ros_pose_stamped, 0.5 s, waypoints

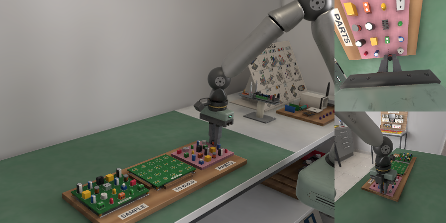R 417 247 892, 1 -1 -100, 100 0 1, 12. Camera -306 1200 1397, 67 -67 -32, -70 -72 3
pose: {position: {x: 0.4174, y: 0.2475, z: 0.8921}, orientation: {x: 0.708, y: 0.707, z: 0.000, w: 0.004}}
gripper: {position: 0.0119}

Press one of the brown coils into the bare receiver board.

pose: {position: {x: 0.4165, y: 0.2474, z: 0.8941}, orientation: {x: 0.704, y: 0.709, z: 0.028, w: 0.029}}
gripper: {position: 0.0000}
